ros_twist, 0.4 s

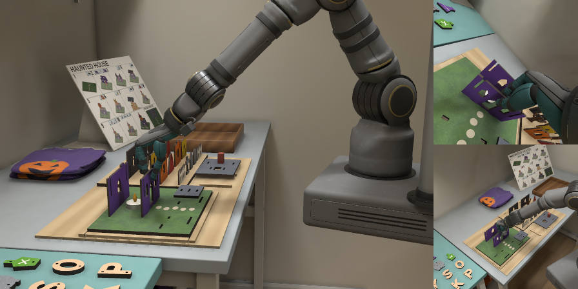R 486 252 91, 8 0 -100, 98 21 8, 0, tips 14 32 105, 18 43 106, 3 45 106. Base. Camera -111 1166 415, 42 -88 -23, -90 -43 -1

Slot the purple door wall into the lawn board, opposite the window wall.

twist: {linear: {x: 0.001, y: 0.001, z: -0.004}, angular: {x: 0.00, y: 0.02, z: 0.01}}
gripper: {position: 0.000}
thumb: {thumb_x: 0.000, thumb_y: -0.023, thumb_z: 0.006}
index: {index_x: 0.002, index_y: 0.019, index_z: 0.005}
middle: {middle_x: -0.001, middle_y: 0.010, middle_z: 0.003}
cmd_vel: {linear: {x: 0.000, y: 0.000}, angular: {z: 0.000}}
